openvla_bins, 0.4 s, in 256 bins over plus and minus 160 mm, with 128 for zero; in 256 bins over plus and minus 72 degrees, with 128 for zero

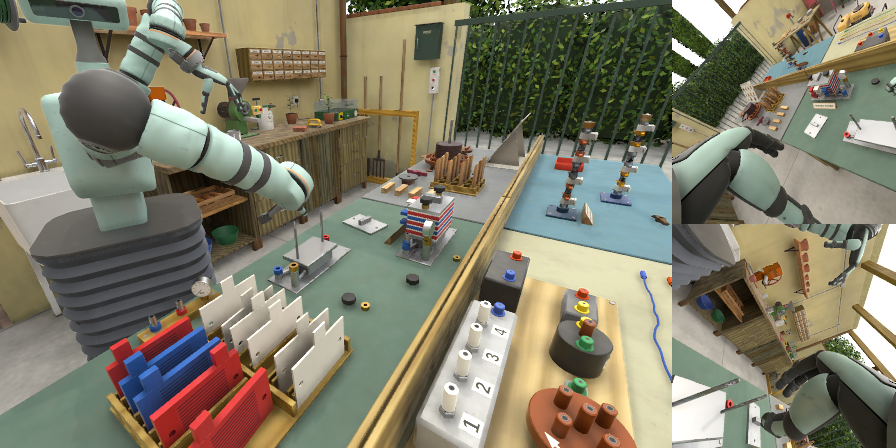R -85 -43 786, 26 53 81, -32 -74 59, 30, tips 12 18 104, 18 61 105, 3 61 105. L -317 -319 873, 1 90 44, -86 24 -46, 81, tips 13 10 103, 18 -89 104, 3 -90 105. Base. Camera 537, -3 -90 -44

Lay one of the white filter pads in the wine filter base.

72 170 102 104 100 117 94 128 128 128 128 128 128 128 128 128 128 128 128 128 128 128 255 128 128 128 128 128 128 128 128 128 128 128 128
